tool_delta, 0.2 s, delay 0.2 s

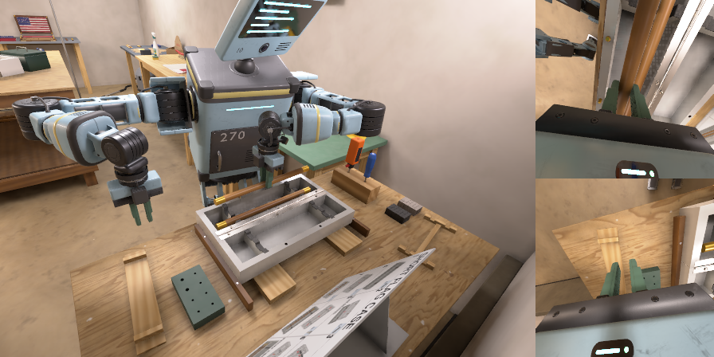R -297 485 531, 0 100 -1, 81 0 59, 17. L 25 505 762, 1 100 0, 60 0 -80, 21. Base. Camera 643, 3 54 84, 100 -6 0

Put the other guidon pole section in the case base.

R500500500 L491491523500500501480 B500500500
